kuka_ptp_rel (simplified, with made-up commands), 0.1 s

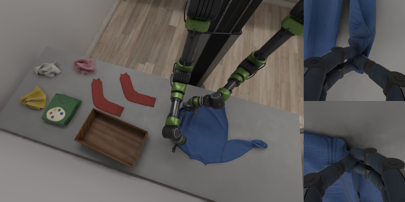R joints 10 15 75 39 -82 98, 573 -241 821, 0 0 -100, -37 -93 0, 0, tips 0 -8 145, 12 4 147, -12 3 146. L joints -44 1 98 46 -70 113, 354 -172 888, 3 -26 -97, -24 -94 24, 0, tips 0 7 145, 12 -4 146, -12 -4 146. Torso joints 699. Base. Camera 653 -410 1835, -34 -1 -94, -4 100 1

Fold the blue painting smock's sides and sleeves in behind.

R: PTP_REL {A1 0.27, A2 0.51, A3 -1.00, A4 -0.13, A5 0.05, A6 -0.81}
R: GRIP(0.2)
